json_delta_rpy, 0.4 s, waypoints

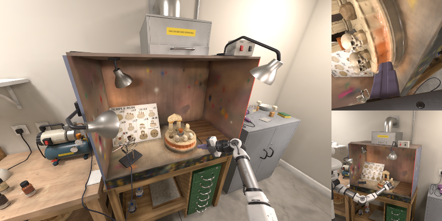R 848 -225 943, 54 69 -49, -33 -36 -87, 0. Base. Head 0 23. Camera 262 0 1454, 92 0 -39, 0 -100 0

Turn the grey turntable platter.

{"arm": {"position": {"x": 59.1, "y": -28.1, "z": -46.2}, "rotation": {"roll": -12.7, "pitch": 15.1, "yaw": -5.7}}, "base": {"forward": 0.0, "left": 0.1, "turn_left": 0.0}}
